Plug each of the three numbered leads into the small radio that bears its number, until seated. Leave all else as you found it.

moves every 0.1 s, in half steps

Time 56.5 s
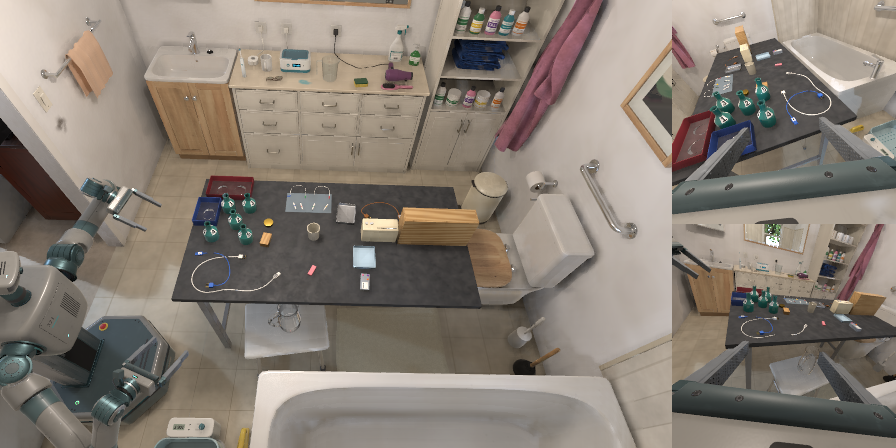C553 R365844365535539585593495464128e307889279 L308846512582555484478504403128e224874569

R498498499 L498498499
R498496499 L498496499
R498488499e501490502 L498488499e500488500
R498478499e501480502 L498476499e500478500
R498464499e500468500 L498464499e500466500
R498456499e500458500 L498456499e500456500
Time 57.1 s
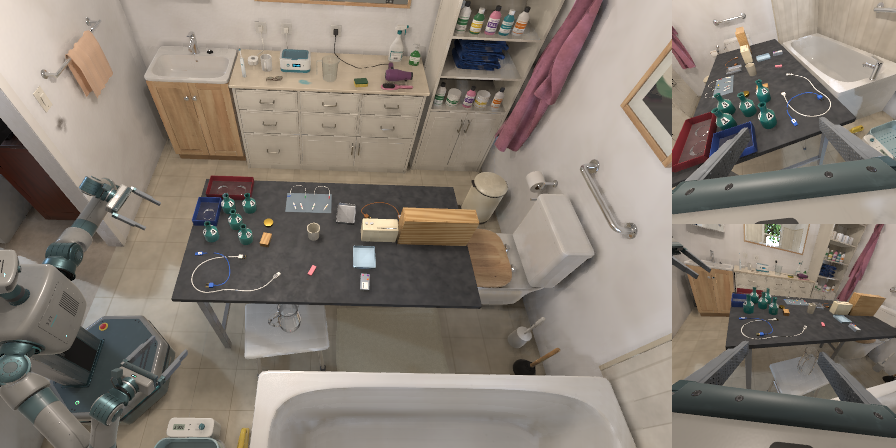C553 R365840365535539585593495464128e307885279 L308843512582555484478504403128e224870569

R499444498e502448501 L498446499e501446502
R499438498e505442503 L498438499e501438502
R498440499e505444503 L498438499e501440502
R498444499e502448501 L498444499e500444500
R498448499e500450500 L498448499e500450500
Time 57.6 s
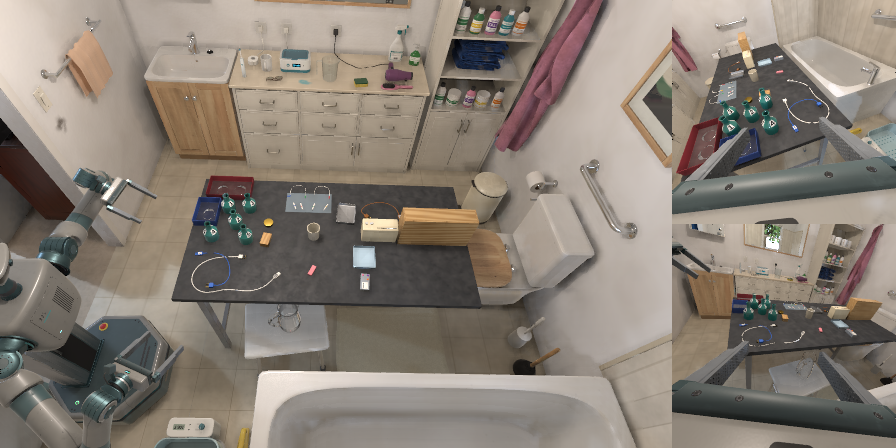C553 R365828365535539585593495464128e307873279 L308830512582555484478504403128e225858569

R498448499e500450500 L498448499e500450500
R498448499e500450500 L498448499e500448500
R498450499e501452502 L498450499e500450500
R498448499e501452502 L499448498e500450500
R498448499e501450502 L499446498e500448500
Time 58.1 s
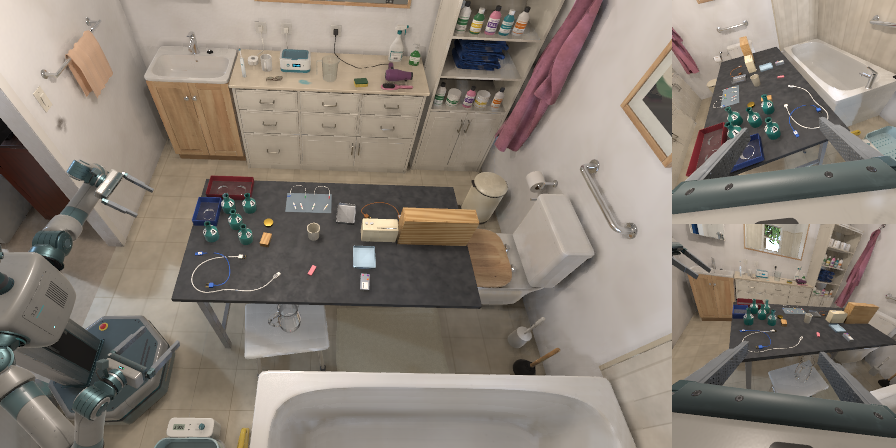C553 R365816365535539585593495464128e307861279 L308819512582555484478504403128e225846569

R498446499e501448502 L498444499e500446500
R498446499e500448500 L498446499e500448500
R498446499e500450500 L498446499e500448500
R498448499e500450500 L498448499e500450500
R498446499e501450502 L498446499e500448500
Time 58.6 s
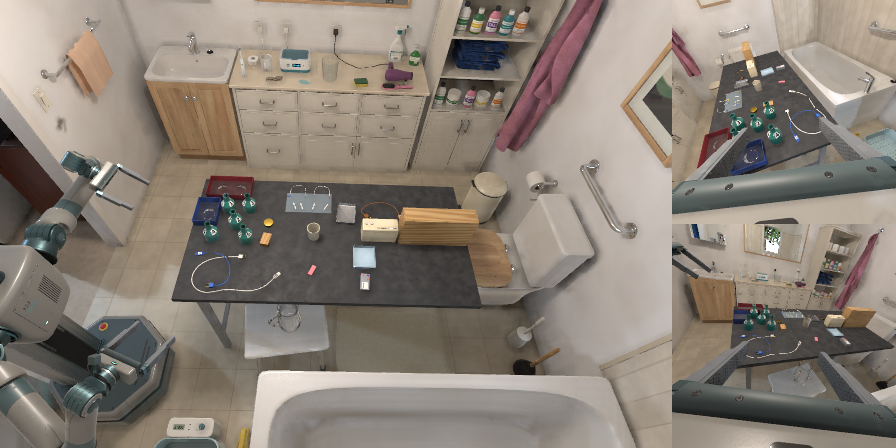C553 R365804365535539585593495464128e307850279 L308807512582555484478504403128e225834569

R498446499e501448502 L498446499e500448500
R498444499e501448502 L498444499e498446501
R498444499e500446500 L498444499e498444501
R498444499e501448502 L498444499e500446500
R498450499e498452501 L498450499e500450500
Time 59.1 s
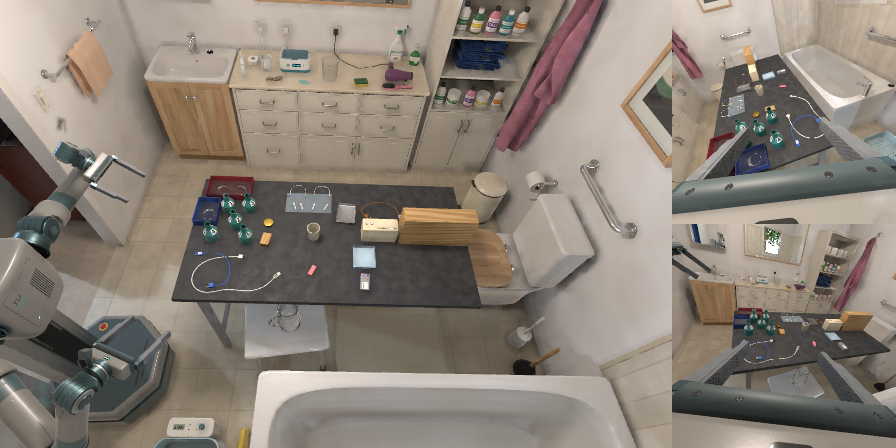C553 R365792365535539585593495464128e307837279 L308795512582555484478504403128e225822569

R499458498e496458501 L498458499e499460498
R499470498e496470499 L498470499e499472498
R498482499 L498482499
hold
R498496499
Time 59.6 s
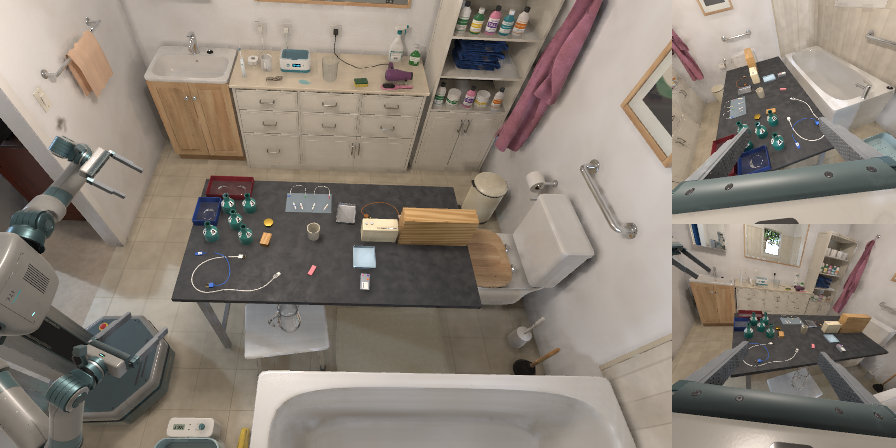C553 R365786365535539585593495464128e307831279 L308789512582555484478504403128e224817569

hold
hold
hold
B501502500
B504509500
B508518500
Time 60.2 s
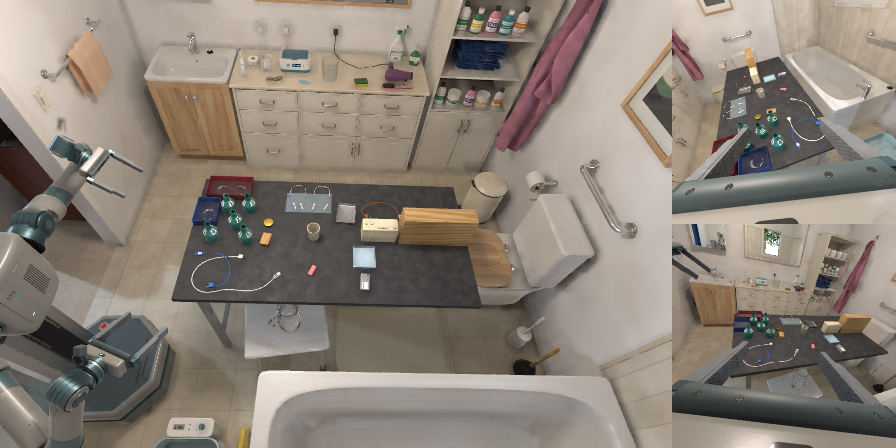C553 R365786366535539585593495464128e307831280 L308788512582555484478504403128e225817570

B511527500
B514534501
B518542501
B521548500
B523554500
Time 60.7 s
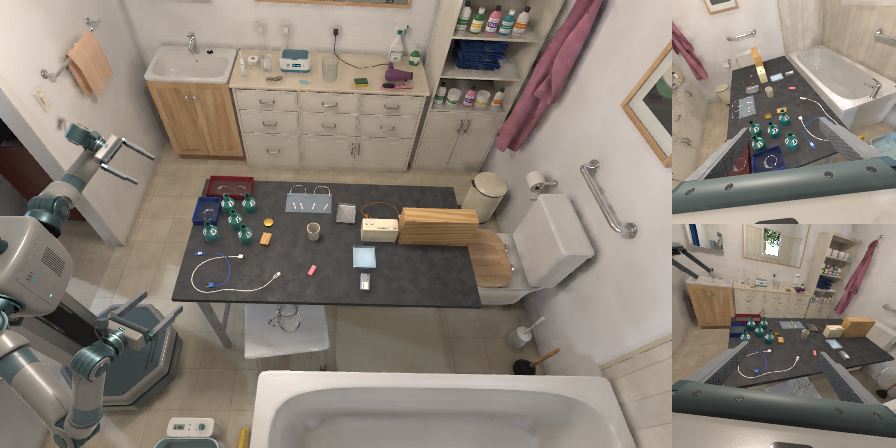C553 R373786387535539585593495464128e315831300 L316789533582555484478504403128e233816590

B525558501
B526561501
B527563501
B527564501
B527563501
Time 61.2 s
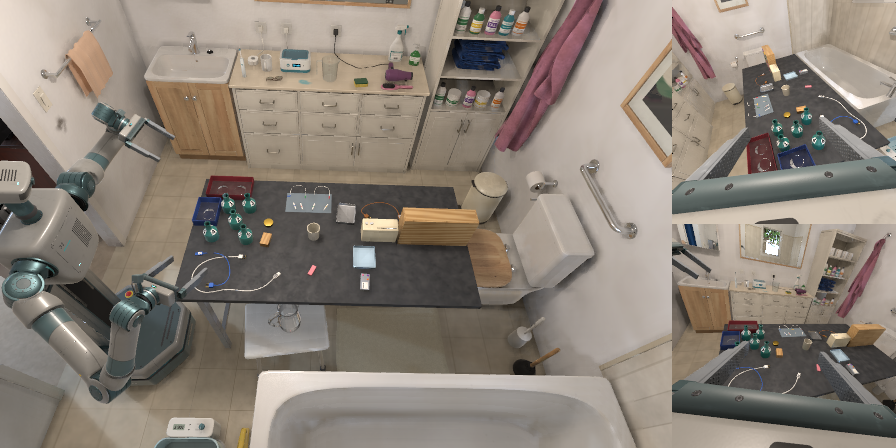C553 R387786421535539585593495464128e329831334 L329789567582555484478504402128e245816624

B526561500
B525558500
L496496495 B523554501
B520549501
B518542500
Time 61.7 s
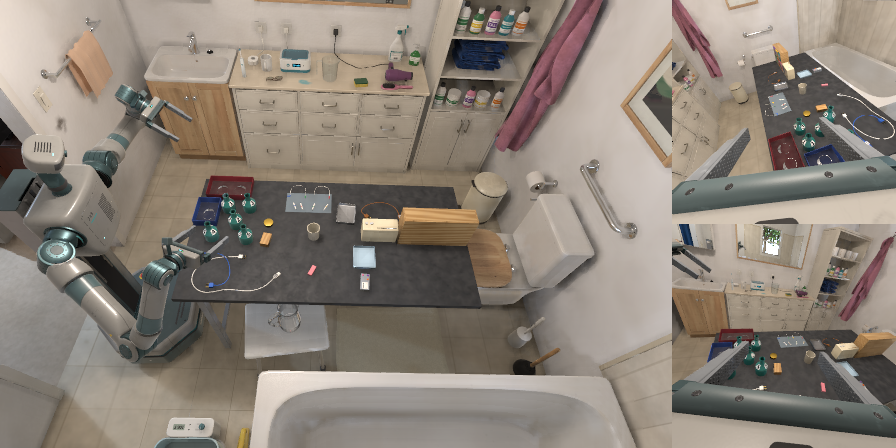C553 R398786450535539585593495464128e341831365 L339789596582555484479504402128e257816655

B515534500
B511526501
B507518500
B504510500
hold
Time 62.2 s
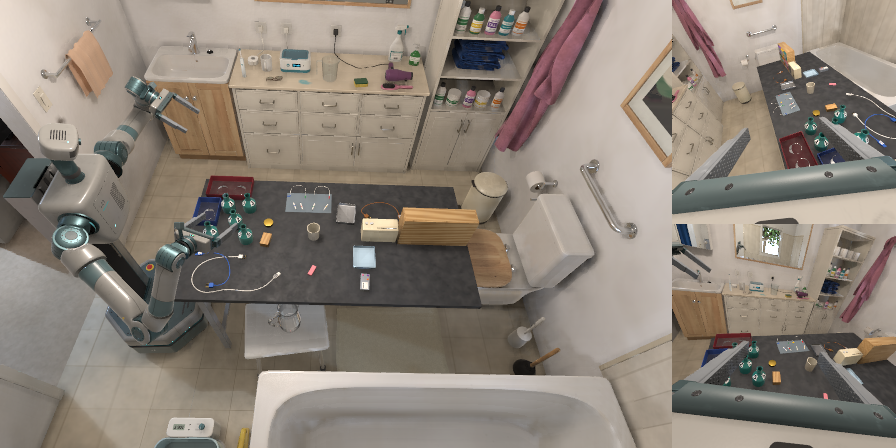C553 R403786466535539585593495464128e345831378 L345789612582555484478504402128e261816668

hold
hold
hold
hold
hold
